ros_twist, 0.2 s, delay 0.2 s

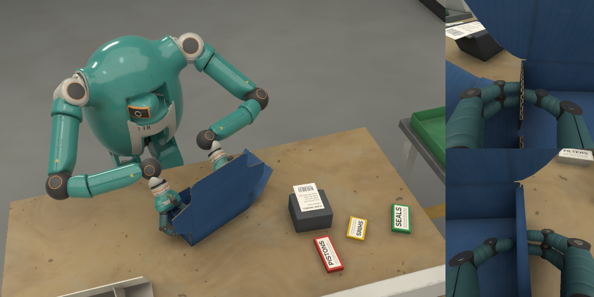R 564 -134 875, 67 4 -74, 9 -100 3, 17, tips 0 -18 129, 12 16 130, -12 15 130. L 567 107 896, 86 5 -50, 6 -100 1, 0, tips 0 9 129, 12 -6 130, -12 -6 130. Base. Camera 1487 -505 2180, -62 37 -69, 55 83 -5

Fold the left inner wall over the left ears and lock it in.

right_twist: {linear: {x: 0.000, y: 0.000, z: 0.000}, angular: {x: 0.00, y: 0.00, z: 0.00}}
right_gripper: {position: 0.009}
right_thumb: {thumb_x: 0.000, thumb_y: 0.011, thumb_z: 0.001}
right_index: {index_x: 0.000, index_y: 0.019, index_z: 0.001}
right_middle: {middle_x: 0.000, middle_y: 0.017, middle_z: 0.000}
left_twist: {linear: {x: -0.014, y: 0.000, z: 0.032}, angular: {x: 0.00, y: 0.00, z: 0.00}}
left_gripper: {position: 0.009}
left_thumb: {thumb_x: 0.000, thumb_y: 0.025, thumb_z: 0.003}
left_index: {index_x: 0.000, index_y: -0.025, index_z: -0.001}
left_middle: {middle_x: 0.000, middle_y: -0.028, middle_z: 0.000}
cmd_vel: {linear: {x: 0.000, y: 0.000}, angular: {z: 0.00}}
